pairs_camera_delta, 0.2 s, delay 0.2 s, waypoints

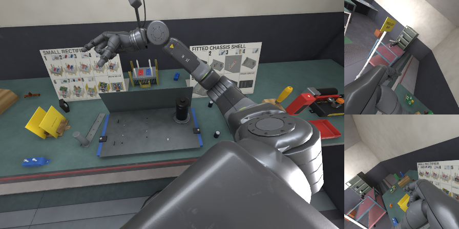R -253 -187 429, -69 70 -17, -69 -57 44, 72, tips 15 -12 123, 15 106 124, 6 44 74, -10 40 66, -21 39 60. L -609 16 51, -64 -36 67, 71 -61 35, 96, tips 15 12 123, 21 -106 124, 4 -106 125, -13 -107 122, -28 -104 102. Base. Head -39 53. Camera 627, -1 -61 -79

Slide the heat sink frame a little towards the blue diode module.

R: position x=-11 y=+2 z=+0 rotation rx=+0.1 ry=+0.2 rz=+0.0 grip=-1 thumb thumb_x=+0 thumb_y=+0 thumb_z=+0 index index_x=+0 index_y=+0 index_z=+0 middle middle_x=+0 middle_y=+0 middle_z=+1 ring ring_x=+0 ring_y=+0 ring_z=+0 little little_x=+0 little_y=+0 little_z=+0 | L: position x=-13 y=+5 z=+2 rotation rx=+0.1 ry=+0.0 rz=-0.1 | base forward=+42 left=-16 turn_left=+4.1
